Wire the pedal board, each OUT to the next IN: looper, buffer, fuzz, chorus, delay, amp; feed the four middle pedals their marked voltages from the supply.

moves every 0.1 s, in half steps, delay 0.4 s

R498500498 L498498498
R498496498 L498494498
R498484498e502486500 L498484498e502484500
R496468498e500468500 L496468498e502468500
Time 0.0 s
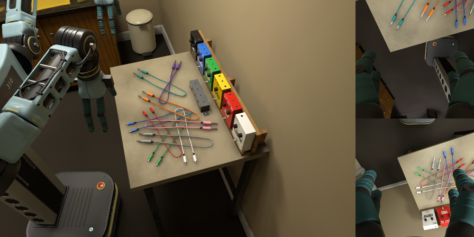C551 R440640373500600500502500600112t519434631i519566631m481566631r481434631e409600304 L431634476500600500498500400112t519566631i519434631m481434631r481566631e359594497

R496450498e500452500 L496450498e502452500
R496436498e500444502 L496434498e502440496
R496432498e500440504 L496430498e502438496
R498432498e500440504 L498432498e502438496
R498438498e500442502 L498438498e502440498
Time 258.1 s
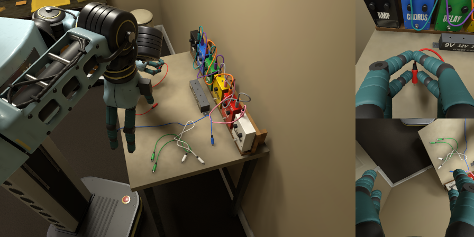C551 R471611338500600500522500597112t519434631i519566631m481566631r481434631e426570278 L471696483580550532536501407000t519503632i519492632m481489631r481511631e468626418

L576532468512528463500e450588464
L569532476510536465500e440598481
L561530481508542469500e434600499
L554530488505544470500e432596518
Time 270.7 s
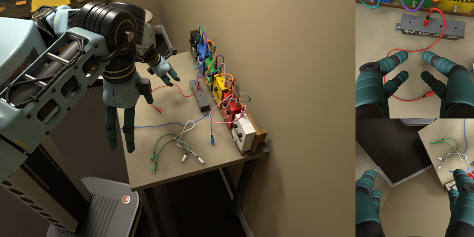C551 R471611339500600500522500597112t519434631i519566631m481566631r481434631e426570278 L484691457539590518543500410020t519518631i519482631m481482631r481518631e462583397

L468492482484444514500e488462539
L468496480485444512500e493482511
L468500476485442510500e497498494
L471506475487440509500e500508480
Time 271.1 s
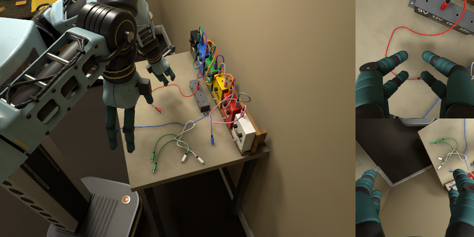C551 R471611339500600500522500597112t519434631i519566631m481566631r481434631e426570278 L477689455519597517566500425020t519518631i519482631m481482631r481518631e459570407

L475512475489440505500e505520472
L478518477490440503500e509528471
L482524478490440503500e511534471
L486528480492438501500e513538475
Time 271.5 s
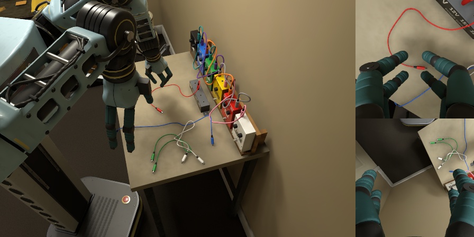C551 R471611339500600500522500597112t519434631i519566631m481566631r481434631e426570278 L472689452508599513586500449020t519518631i519482631m481482631r481518631e458568407

L488528483494438501500e513538477
L490528485494438499500e512538479
L491530487494440499500e514538483
L491530489496440500500e512538485
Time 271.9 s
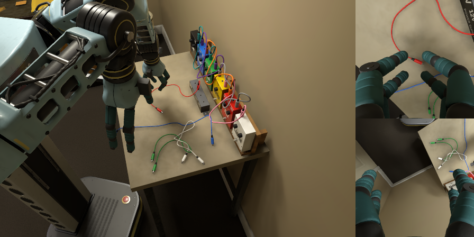C551 R470611339500600500522500597112t519434631i519566631m481566631r481434631e426570278 L469692448502600509598499479020t519518631i519482631m481482631r481518631e459573403

L491530489496440500500e512538485
L491530491498440498500e510538485
L491530491498438498500e510538487
L491530491498438498500e508538487
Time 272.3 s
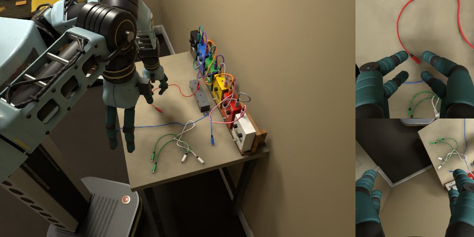C551 R471611339500600500522500597112t519434631i519566631m481566631r481434631e426570278 L468696446500600506599499513020t519518631i519482631m481482631r481518631e461579400

L491530491498440500500e507536489
L491530491498440500500e507536491
L491528493498442500500e507534493
L492520495500458498500e503526492
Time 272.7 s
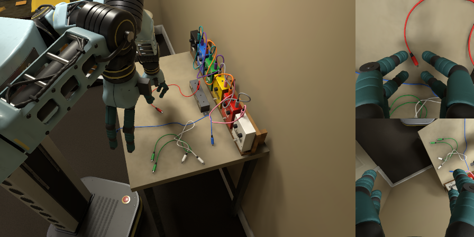C551 R471611339500600500522500597112t519434631i519566631m481566631r481434631e426570278 L467701444498600505589499545020t519518631i519482631m481482631r481518631e463584398

hold
hold
hold
hold
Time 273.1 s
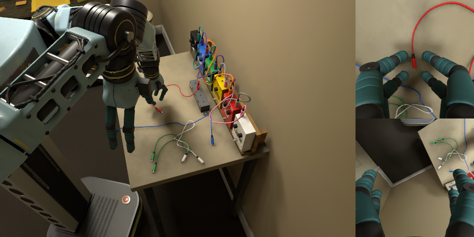C551 R471611339500600500522500597112t519434631i519566631m481566631r481434631e426570278 L466706443497600503570500571020t519518631i519482631m481482631r481518631e464590396

hold
L496518500
L496538498498502502500e508538497
L496550498e510558501
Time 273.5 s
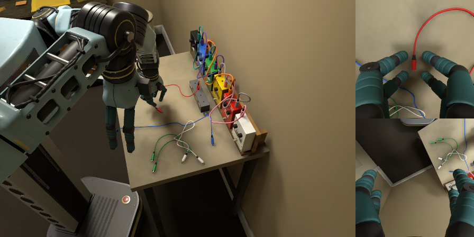C551 R470611339500600500522500597112t519434631i519566631m481566631r481434631e426570278 L465707443498600503565499576020t519518631i519482631m481482631r481518631e464590396

L498552500e508558499
L498544500500502500500e504548496
L498534500
hold
hold
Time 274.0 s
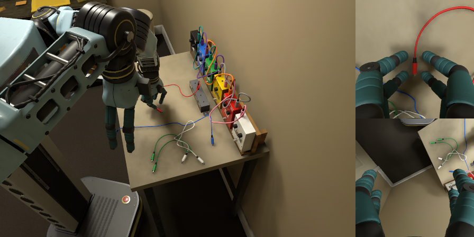C551 R471611339500600500522500597112t519434631i519566631m481566631r481434631e426570278 L465713442497600502566500575020t519518631i519482631m481482631r481518631e465597396

hold
Lt500494500i500505500m500504500r500496500
hold
Lt500494500i500505500m500504500r500496500
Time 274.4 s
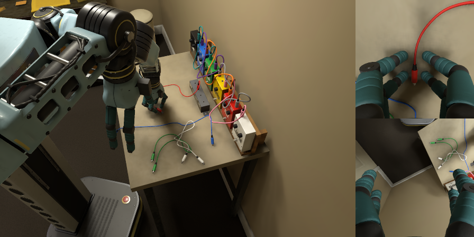C551 R471611339500600500522500597112t519434631i519566631m481566631r481434631e426570278 L465718443497600503566500575020t519518631i519482631m481482631r481518631e466601396

Lt500494500i500505500m500504500r500496500
Lt500494500i500505500m500504500r500496500
Lt500494500i500505500m500504500r500496500
Lt500494500i500505500m500504500r500496500
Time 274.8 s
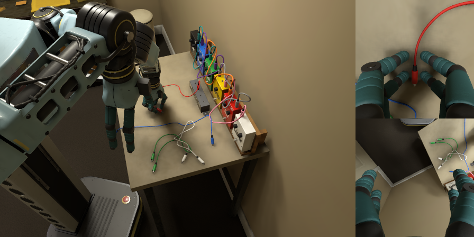C551 R470611339500600500522500597112t519434631i519566631m481566631r481434631e426570278 L465718442497600503566500575011t519513631i519486631m481485631r481515631e466601396

Lt500494500i500505500m500500501r500496500
L498502500t500494500i500506500r500501500
Lt500495499i500507499r500501500
Li500508499
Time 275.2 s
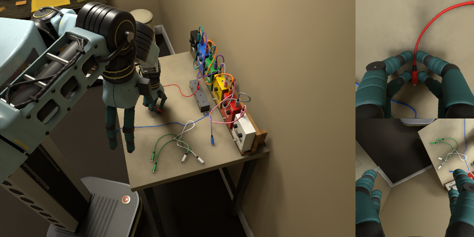C551 R470611339500600500522500597112t519434631i519566631m481566631r481434631e426570278 L465718442497600503566500575000t519507631i519491631m481488631r481512631e466601396

Lt500493497i500509496m500506498r500493498
Lt500492496i500510495m500508497r500491497
hold
hold
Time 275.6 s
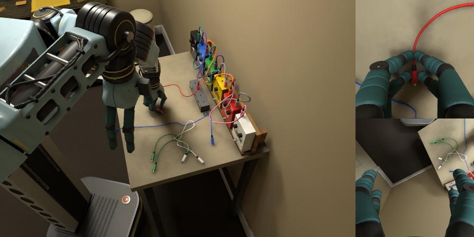C551 R470611338500600500522500597112t519434631i519566631m481566631r481434631e426570278 L465718442497600503566500575000t519505633i519492633m481488632r481512631e466601396

hold
L500488504500506500500
L499474506500514500500
L503468508500526500500
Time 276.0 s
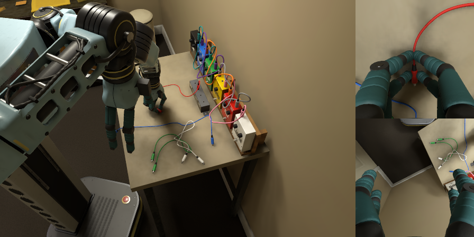C551 R470611338500600500522500597112t519434631i519566631m481566631r481434631e426570278 L465718442497600503567500575000t519504632i519492633m481489631r481510631e466601396

L503468510500538500500
L506472515500546500500
L506474515500550500500
L508476517502552500500
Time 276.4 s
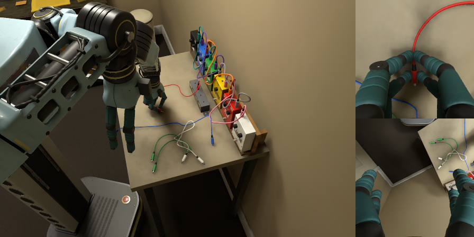C551 R471611339500600500522500597112t519434631i519566631m481566631r481434631e426570278 L466715443497600503571500570000t519504632i519492633m481489631r481510631e465600395

L510478519502554500500
L512478521502554500500
L512480521502552500500
L512480521504552500500
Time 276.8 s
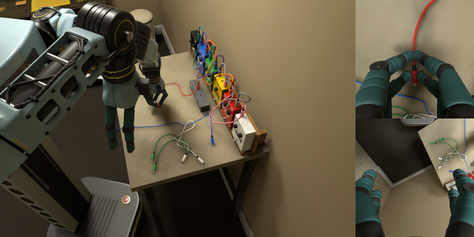C551 R470611339500600500522500597112t519434631i519566631m481566631r481434631e426570278 L467711445498600503587500550000t519504632i519492633m481489631r481510631e464599393

L513482524504552500500
L513484524506552499500
L515486524506552499500
L515486524508552499500
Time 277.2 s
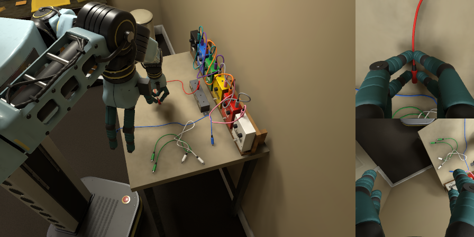C551 R471611339500600500522500597112t519434631i519566631m481566631r481434631e426570278 L469708449498600505597500523000t519504632i519492633m481489631r481510631e464599392

L515488524508552499500
L515488524510552497500e500504500
L515490524510552497500e505492511
L515490526513550495500e505490511
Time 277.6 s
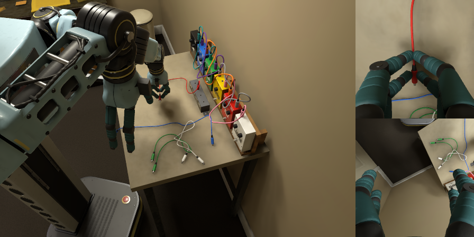C551 R471611339500600500522500597112t519434631i519566631m481566631r481434631e426570278 L472706453500600508600500494000t519504632i519492633m481489631r481510631e463600391

L517492526513550493500e502502502
L515492524515550492500e497512492
L515492524517550490500e497512492
L516494522517548488500e498512496
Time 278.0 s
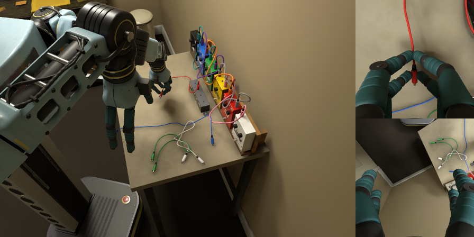C551 R471611339500600500522500597112t519434631i519566631m481566631r481434631e426570278 L475704457505599513594500466000t519504632i519492633m481489631r481510631e464600392

L515494524520546486500e498514496
L517496524520546484500e500520500
L517496524520544480500e500528496
L516496522521544478500e502528500
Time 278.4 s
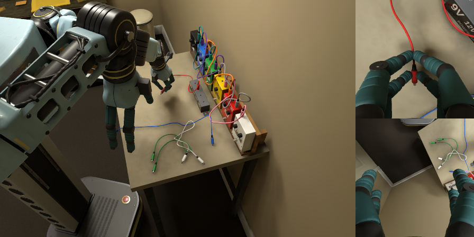C551 R471611339500600500522500597112t519434631i519566631m481566631r481434631e426570278 L478703461514597519582500442000t519504632i519492633m481489631r481510631e463601391

Re502504500 L516498522521542474500e500538500
L516498522521540470500e503538508
L515500524522538468500e503550512
L515502524520536466500e499562508
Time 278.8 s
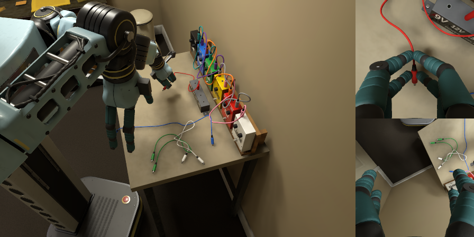C551 R471611339500600500522500597112t519434631i519566631m481566631r481434631e426570278 L481703465528593523565499424000t519504632i519492633m481489631r481510631e463605391

L516502522520534464500e495574511
L516502520518532462500e492580517
L514504518517532460500
L514506518515530457500
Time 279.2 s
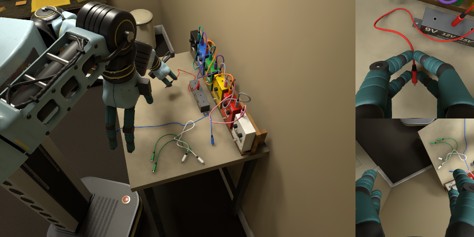C551 R471611339500600500522500597112t519434631i519566631m481566631r481434631e426570278 L484703468548584525547499412000t519504632i519492633m481489631r481510631e464612392

L514508518513528455500
L516508516511526453500
L517508514511524453500e477582542
L517510512509524453500
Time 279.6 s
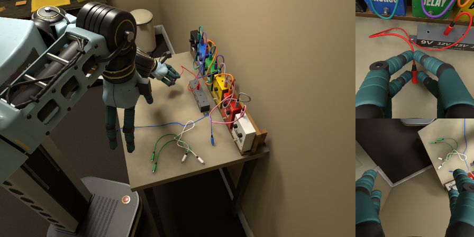C551 R471611339500600500522500597112t519434631i519566631m481566631r481434631e426570278 L488703471568570522531500405000t519504632i519492633m481489631r481510631e463624395

L515510510507522453500
L515512510506522450500e464580548
L517512510506520450500e451584543
L517514506504520450500e439588539
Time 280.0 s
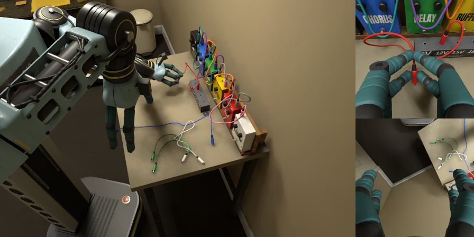C551 R471611339500600500522500597112t519434631i519566631m481566631r481434631e427570278 L491704473585550515517500402000t519504632i519492633m481489631r481510631e460637402

L516512504501518454500e435580539
L508510501500514466500e450556531
hold
hold
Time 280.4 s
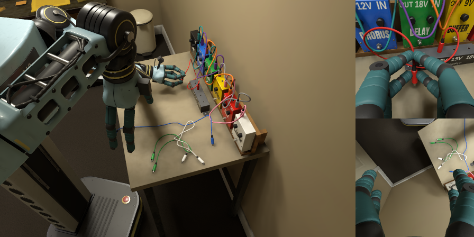C551 R471611339500600500522500597112t519434631i519566631m481566631r481434631e426570278 L495706475597525506506500400000t519504632i519492633m481489631r481510631e453650409

hold
hold
hold
L512502497i500509496m500506498r500494498e494504495
